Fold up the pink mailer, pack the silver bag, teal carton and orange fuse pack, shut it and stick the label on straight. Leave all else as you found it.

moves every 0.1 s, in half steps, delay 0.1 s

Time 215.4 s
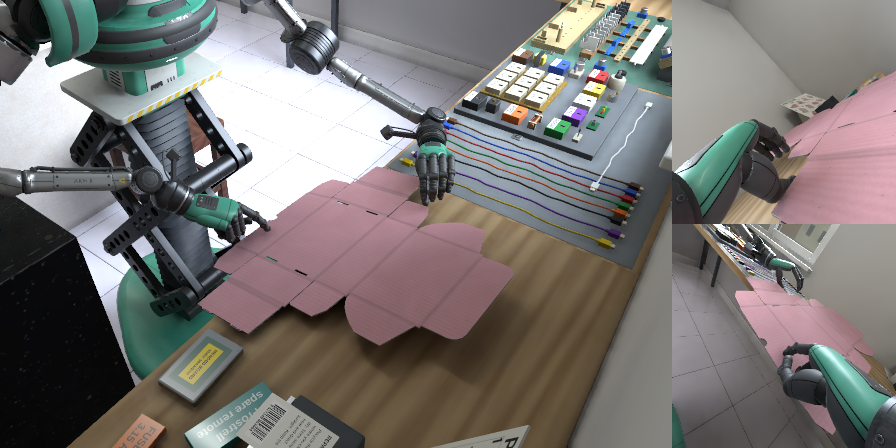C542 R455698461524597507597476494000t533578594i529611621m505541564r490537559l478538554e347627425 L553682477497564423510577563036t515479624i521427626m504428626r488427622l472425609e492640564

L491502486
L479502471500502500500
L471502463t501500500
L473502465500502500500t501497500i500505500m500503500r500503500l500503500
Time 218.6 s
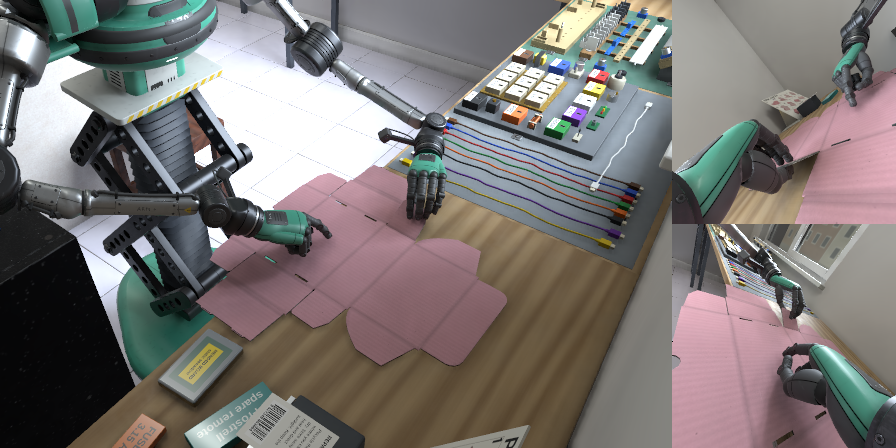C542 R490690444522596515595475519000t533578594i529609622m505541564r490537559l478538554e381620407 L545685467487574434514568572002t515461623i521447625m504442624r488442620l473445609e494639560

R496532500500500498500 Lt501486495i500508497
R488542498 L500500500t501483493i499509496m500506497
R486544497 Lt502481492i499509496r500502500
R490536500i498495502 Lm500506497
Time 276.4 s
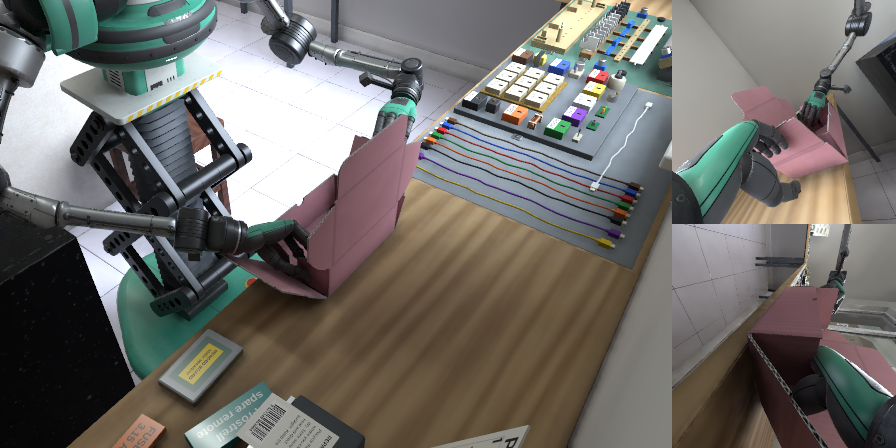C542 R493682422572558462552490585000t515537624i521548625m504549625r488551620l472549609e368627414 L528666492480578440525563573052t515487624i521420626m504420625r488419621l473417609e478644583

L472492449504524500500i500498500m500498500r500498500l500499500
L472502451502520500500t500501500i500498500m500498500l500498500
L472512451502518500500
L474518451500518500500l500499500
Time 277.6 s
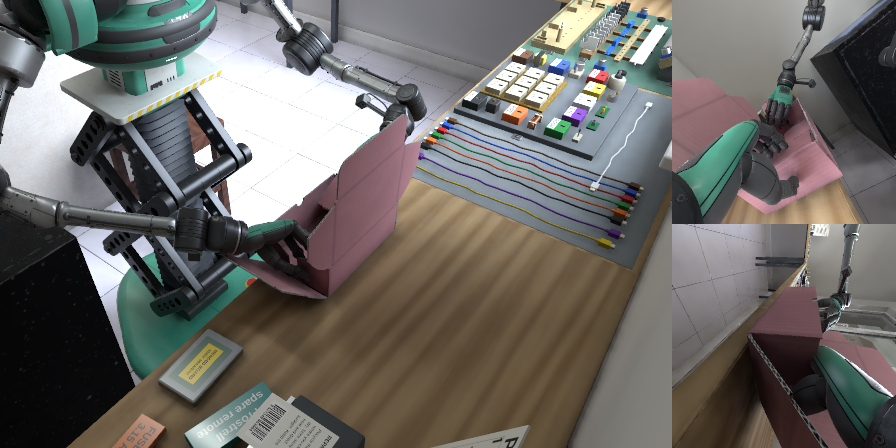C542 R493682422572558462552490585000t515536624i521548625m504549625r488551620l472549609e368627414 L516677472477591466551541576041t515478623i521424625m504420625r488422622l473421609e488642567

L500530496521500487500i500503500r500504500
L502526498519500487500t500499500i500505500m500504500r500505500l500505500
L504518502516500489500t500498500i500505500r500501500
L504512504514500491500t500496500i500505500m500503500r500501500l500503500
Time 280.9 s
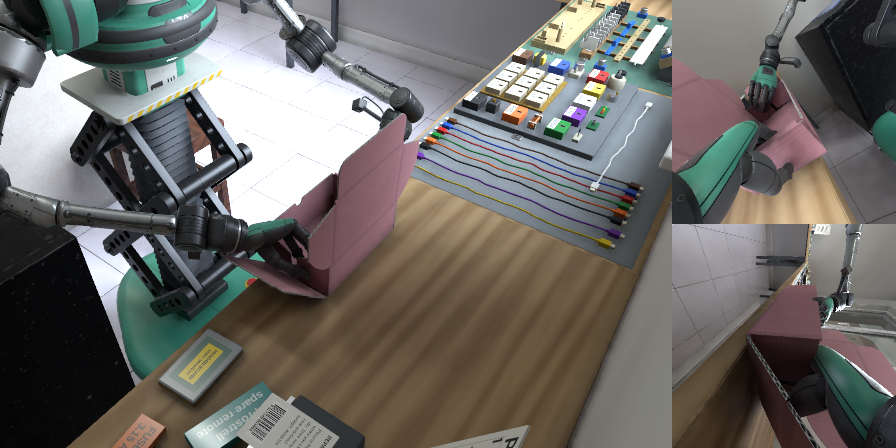C542 R493682423572558462553490584000t515536624i521547625m504549626r488551620l472549609e368628414 L517684475486597479555525580006t516460621i522440624m505438623r488436621l472436609e490641568

L498500496496500504500m500506499r500503499
L498498496494498506500t503475488i500515495m500506498
L498498496492498506500r500503499
Lr500502500l501502500
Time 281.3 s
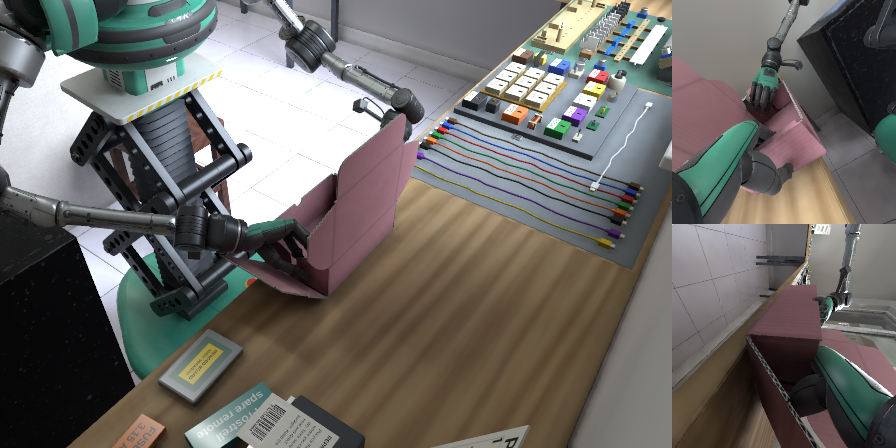C542 R493682423572558461553490584000t515536624i521547625m504549626r488551620l472549609e368628414 L517684475484596477554528579004t516460622i521442624m505440624r488439621l473436609e489641568

L500500496496500502500
hold
hold
Lt501477490i498512495m500504498r500502499l500503500
Ri497475485 L498506498496498504500t501482492i498510496m500503498
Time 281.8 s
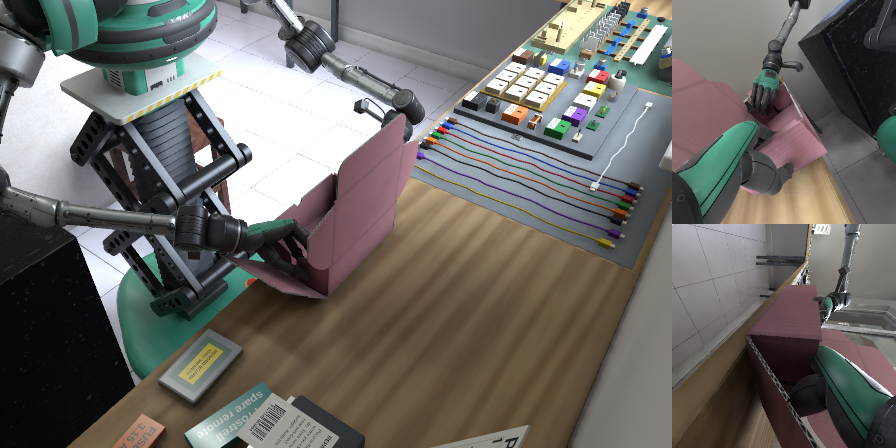C542 R493682423572558461553490584000t515536624i521547625m504549626r488551620l472549609e368628414 L517684475483595475554530579004t516460622i522442625m504441624r487439621l473436609e489641568

L498514498494498504500t500485494i499508497m500502499r500501500
L500520498494498504500t500487495i500507497
L500526498496498506500t500489496i500506498m500501499
L500528498i499507498m500501500l500502500
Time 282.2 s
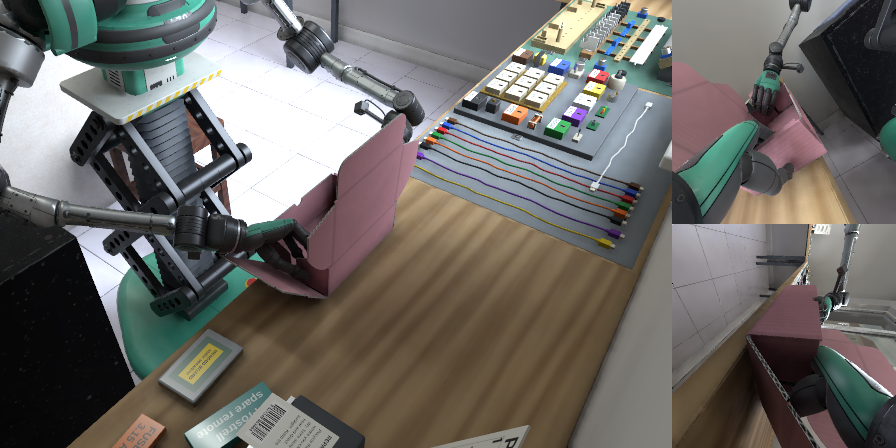C542 R493682422572558461553490584000t515536624i521547625m504549626r488551620l472549609e368628414 L517685475482595473554532578004t516461622i521442624m504440623r487439621l472435609e489642568

L500530498498498504500t500490497
L498532498i499507498l500502500
L498532498t500491498i500506498m500501500
L498532498
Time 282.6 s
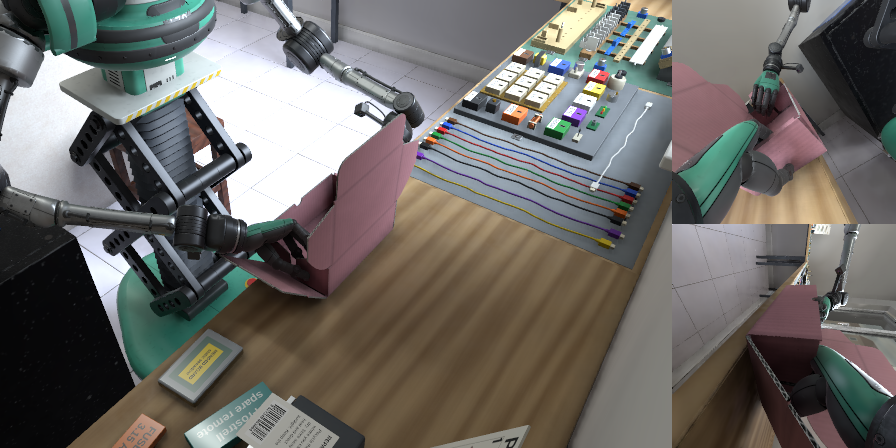C542 R493682422572558461553490584000t515536624i521547624m504549626r488551620l472549609e368628414 L517685475483594472555533577005t517461622i521442625m504440624r487439621l472434610e489642567

L498532500r500501500
Lt500490497l500502500
Lm500499500
Lr500501500
hold
L500526500t500492498i500504499l500502500
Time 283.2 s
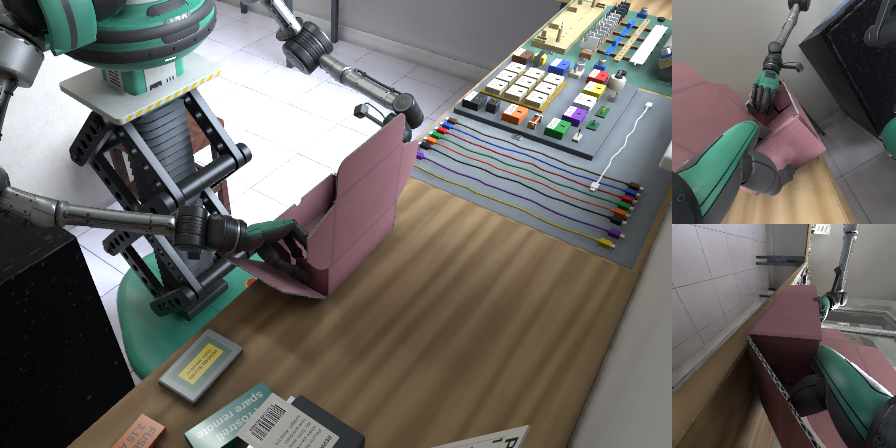C542 R493682422572558461553490584000t515536624i521547624m504549625r488551620l472549609e368628414 L517686475483594471554533577006t516463622i521442624m504440624r487440621l472433610e488642567

Rt508527489i497477487m500497499r500499500 L498514502t500497499i500501500l500501500
Rt508525490i497478488m500498499 L496502502504498506500t500501500i500499500r500499500l500499500
Rt507524490i498479488 L494500496512496502500t500501500i500499500m500499500r500498500
Rt507523491 L492500490522494497500t501502500i500498500m500498500r500497500l500498500
Ri498480489 L489498486530496493500t501502500i500497500m500497500r500497500l500497500
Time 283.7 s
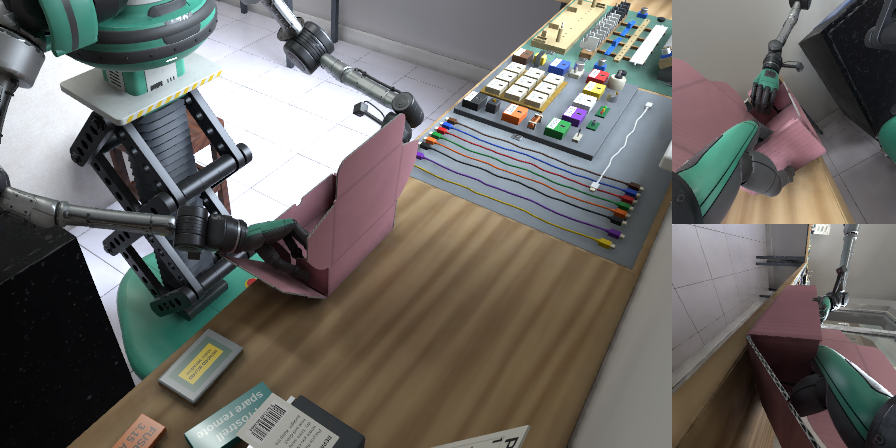C542 R493682423572558462553490584000t515536624i521547625m504549626r488551620l472549609e368628414 L517686475483596476553529579009t515465623i521441624m504440624r487440621l472432610e489642567

Rt505517494i499484492m500499499 L487498481532496491500t501505500i500493500m500494500r500492500l500494500
R500504500t502506499i500495498 L489498482530496491500t500513501i500487501m500488501r500487500l500490500
R500502500t500499500i501500500m500501500r500501500 L491500484528496491500t500519500i500483501m500485501r500488500l500489500
R500500500t500499500i501501500m500501500r500502500l500502500 L494506490518498495500t500519500m500488501r500489500
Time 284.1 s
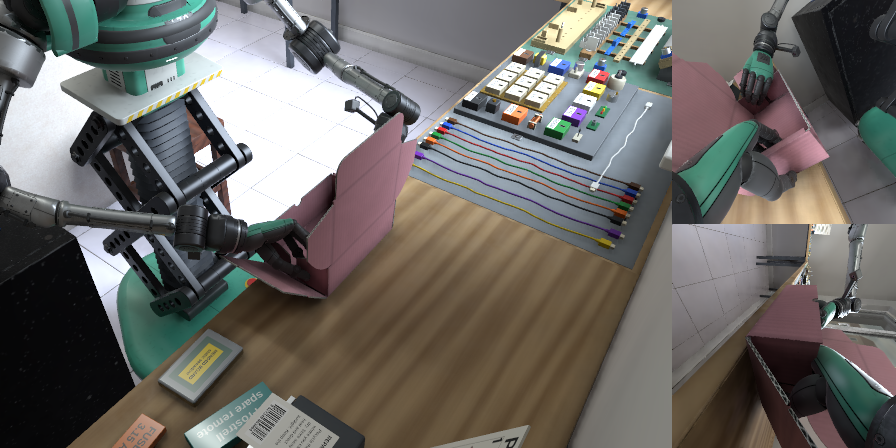C542 R493682423572558461553490584000t515535624i520547625m504549625r488551620l472549609e368628415 L515686473489599495552510585021t516472624i521437624m504435624r487434621l472427610e493640563

Rt501499499i500502500m500502500r500503500l500503500 L498514496t500510500
R502498500t501498499i500503500m500503500r500503500l500504500 L498518500t499501500
R500496500502498500500t501495499i500508500m500507500r500506500l499506500 L498520502t500496501i500499500
R496490500506498506500t500490500i500515500m500512499r500509501l501513500 L500522504m499497502
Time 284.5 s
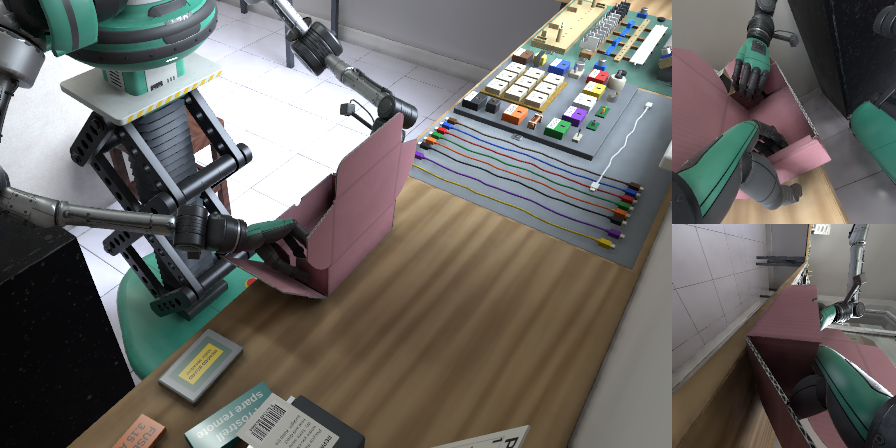C542 R493682423572558462553490584003t515533624i521550625m503552625r488553620l472552609e368628415 L514687471492600505551500586052t515489624i521422625m505423624r487421621l472418610e493639560

R490486498512498512500t500487501i500515501m500516500r500515501l500518500 L500526504m499496502
R482478497517496519500t500492501i500514501m500513500r500513501 L500526504t500499500i500498500m499495503
R478468495523496523500t500498500l500509500 Lm499494503
R478458493529500525500t500502500l500504500 Li500497501m499493504
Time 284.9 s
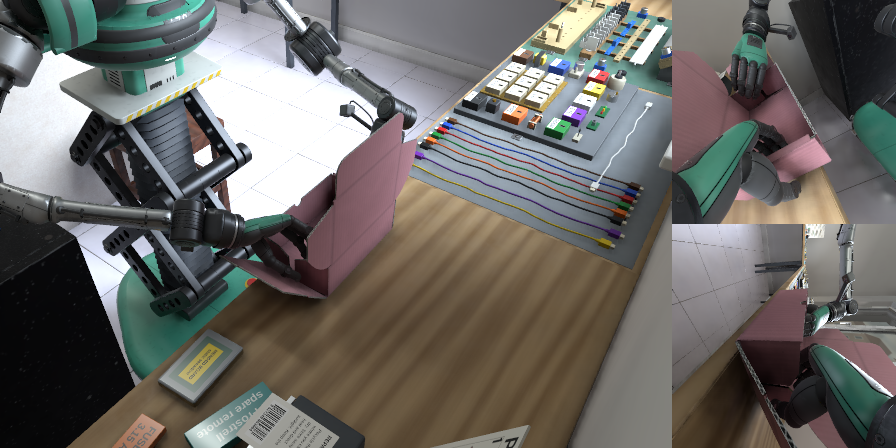C542 R490678423568566468552488585031t515521624i521566626m503567625r488567621l472569609e367624412 L514688471492600503552502586047t515486625i521422625m504424623r487421621l472418610e493639560

R478452493531504523500 Lm499492504
R478450489531508521500
R478450487531510519500t500501500 Li500496501m499491504
R477454483533512517500 Lm499490504
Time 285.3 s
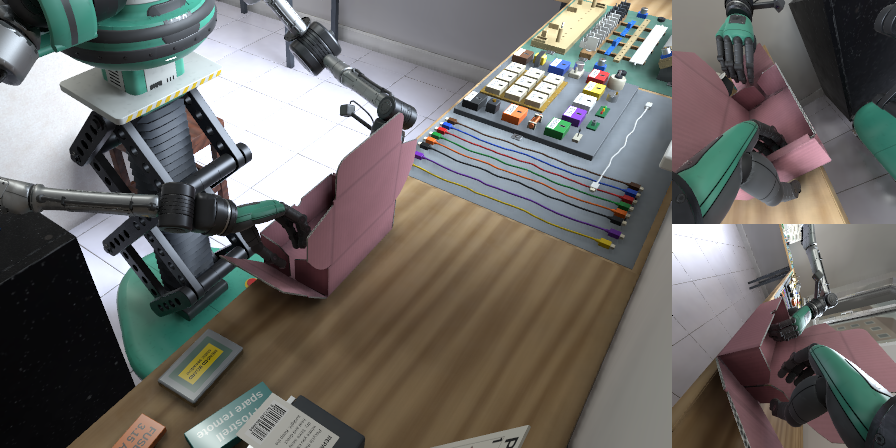C542 R485670423556580481556480581032t515523624i521570626m503570625r488571622l472572609e365617408 L514688471492600502552502586047t515486625i521422625m504424624r487421621l472418610e493639561

R471460475534512513500
R465468469536510509500 Li500495500m498489504
R463474465540506505500 Lm498488504
R462478459542502502500
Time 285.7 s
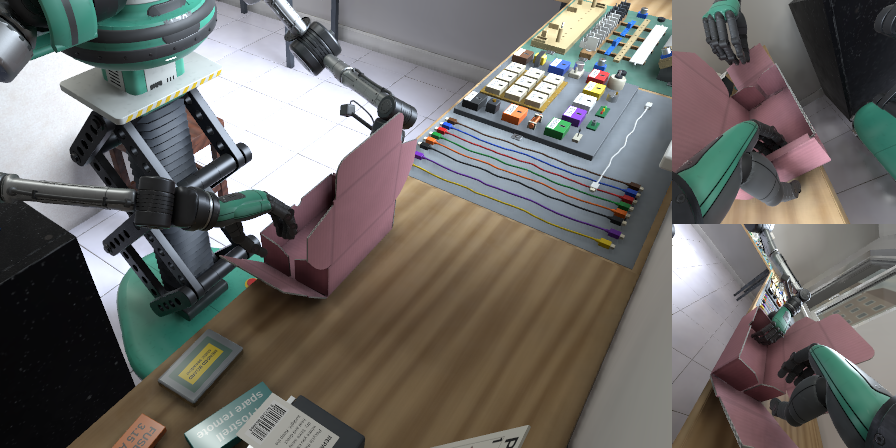C542 R477660419546589500565466568032t515523624i521570626m503570625r488571622l472572609e360611406 L514688471492600502552503586047t515486625i521422626m504424624r487421621l472418610e493639561

R460480454542498502500 Lm498487505
R454490444538496501500 Lm498486505
R448504432534494499500 Li500499500
R449524424526492495500 Lm498485505
